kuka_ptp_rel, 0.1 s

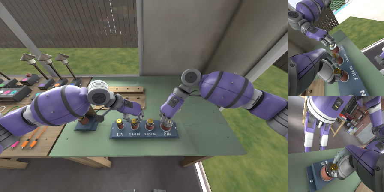R joints 84 47 -74 103 107 -82 -81, 380 -119 97, 1 0 -100, -66 75 0, 17, tips 14 31 124, 24 65 124, 6 63 124, -10 41 63. L joints 73 48 -67 121 76 -61 -19, 377 49 96, 0 1 -100, -13 99 1, 16, tips 16 -31 124, 23 -62 124, 6 -62 125, -10 -40 60. Torso joints 462. Base. Head 0 48. Camera 151 0 528, 67 0 -74, 0 -100 0

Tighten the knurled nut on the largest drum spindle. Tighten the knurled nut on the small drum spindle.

R: PTP_REL {A1 -2.00, A2 3.71, A3 0.82, A4 4.57, A5 -4.15, A6 7.36, A7 11.47}
R: GRIP(1.4)
L: PTP_REL {A1 1.78, A2 -3.08, A3 -0.53, A4 -5.13, A5 6.63, A6 -5.74, A7 -13.48}
L: GRIP(1.9)
L: SET_thumb({thumb_x -0.5, thumb_y 1.3, thumb_z 0.7})
L: SET_middle({middle_x 0.2, middle_y -1.0, middle_z 0.5})
L: SET_ring({ring_x 0.0, ring_y -0.5, ring_z -1.3})
